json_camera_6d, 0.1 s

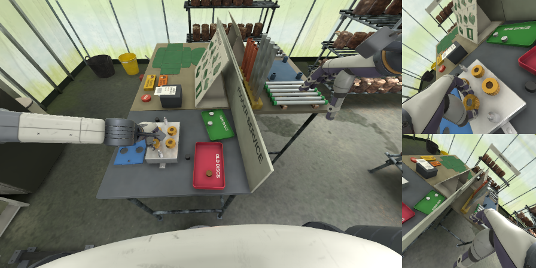R 307 -91 381, 0 61 79, -10 -78 61, 96, tips 15 -12 123, 21 106 124, 4 106 125, -13 107 122, -28 104 102. L -194 36 599, 0 62 78, -8 78 -62, 33, tips 15 -23 125, 25 -69 126, 6 -71 125, -10 -43 56, -22 -42 51. Base. Head -6 52. Camera 556, 0 -61 -79
{"right": {"position": [0.307, -0.091, 0.381], "rotation": [-0.995, 0.080, -0.063, -0.102, -0.785, 0.611], "gripper": 0.096, "thumb": [0.015, -0.012, 0.123], "index": [0.021, 0.106, 0.124], "middle": [0.004, 0.106, 0.125], "ring": [-0.013, 0.107, 0.122], "little": [-0.028, 0.104, 0.102]}, "left": {"position": [-0.194, 0.036, 0.599], "rotation": [0.997, 0.065, -0.046, -0.079, 0.781, -0.619], "gripper": 0.033, "thumb": [0.015, -0.023, 0.125], "index": [0.025, -0.069, 0.126], "middle": [0.006, -0.071, 0.125], "ring": [-0.010, -0.043, 0.056], "little": [-0.022, -0.042, 0.051]}, "base": [0.000, 0.000, 0.000], "head": [-0.102, 0.909]}

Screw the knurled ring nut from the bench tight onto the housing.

{"right": {"position": [0.308, -0.091, 0.382], "rotation": [-0.995, 0.080, -0.063, -0.102, -0.785, 0.611], "gripper": 0.096, "thumb": [0.015, -0.012, 0.123], "index": [0.021, 0.106, 0.124], "middle": [0.004, 0.106, 0.125], "ring": [-0.013, 0.107, 0.122], "little": [-0.028, 0.104, 0.102]}, "left": {"position": [-0.195, 0.033, 0.598], "rotation": [0.945, 0.256, -0.203, -0.326, 0.747, -0.579], "gripper": 0.018, "thumb": [0.018, -0.058, 0.111], "index": [0.022, -0.052, 0.120], "middle": [0.006, -0.054, 0.119], "ring": [-0.011, -0.043, 0.055], "little": [-0.022, -0.042, 0.051]}, "base": [0.000, 0.000, 0.000], "head": [-0.102, 0.909]}
